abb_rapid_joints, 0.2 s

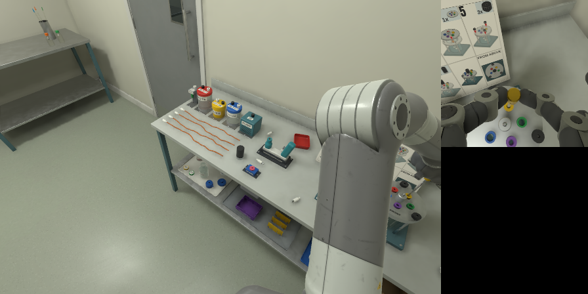R joints -18 41 -60 105 48 20 63, 644 -381 292, 41 -53 -74, -75 -66 6, 10, tips 0 -19 174, 30 98 175, 0 14 176, -30 98 175. Torso joints 789. Base. Camera 17 179 880, 67 20 -72, 28 -96 0
MoveAbsJ [-18.1,40.6,-59.5,105.1,48.2,20.3,63.3], vmax, fine, tool0;
g_MoveTo 10.4;
Set_thumb [0.0,-19.3,174.0];
Set_index [30.3,97.6,175.5];
Set_middle [0.0,14.4,175.6];
Set_ring [-30.3,97.6,175.5];
Set_torso [788.6];
Set_base [0.0,0.0,0.0];

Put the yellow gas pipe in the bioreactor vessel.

MoveAbsJ [-17.3,40.7,-58.2,105.4,49.3,19.0,62.9], vmax, fine, tool0;
g_MoveTo 0.0;
Set_thumb [0.0,14.0,156.2];
Set_index [30.3,97.3,175.7];
Set_middle [0.0,-31.7,144.7];
Set_ring [-30.3,97.3,175.7];
